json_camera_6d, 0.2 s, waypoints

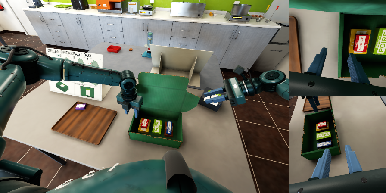R 284 5 536, -77 28 57, 22 -72 65, 30. L -65 84 604, 1 70 71, 92 28 -28, 44. Base. Head 12 45. Camera 600, 0 -71 -71
{"right": {"position": [0.284, 0.005, 0.536], "rotation": [-0.595, -0.630, -0.499, 0.218, -0.724, 0.654], "gripper": 0.030}, "left": {"position": [-0.065, 0.084, 0.604], "rotation": [0.394, -0.656, 0.644, 0.919, 0.276, -0.281], "gripper": 0.044}, "base": [0.000, 0.000, 0.000], "head": [0.211, 0.786]}

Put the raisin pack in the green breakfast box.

{"right": {"position": [0.285, 0.005, 0.536], "rotation": [-0.596, -0.630, -0.499, 0.218, -0.724, 0.654], "gripper": 0.030}, "left": {"position": [-0.127, 0.080, 0.615], "rotation": [0.555, -0.591, 0.585, 0.832, 0.395, -0.389], "gripper": 0.047}, "base": [0.000, 0.000, 0.000], "head": [0.208, 0.784]}
